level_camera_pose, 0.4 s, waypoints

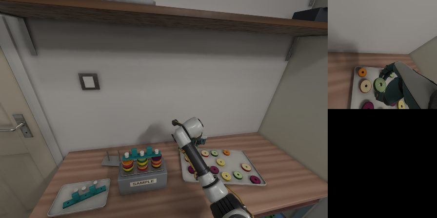R 186 507 555, 0 100 -1, 57 1 82, 37, tips 15 20 124, 24 72 125, 6 72 125, -10 41 58, -21 41 52. Base. Camera 622, 2 44 90, 100 -4 0
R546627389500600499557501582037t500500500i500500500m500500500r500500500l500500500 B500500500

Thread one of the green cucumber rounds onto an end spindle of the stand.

R520620388499600499539501592022t501507499i499497500m500497499r499501500
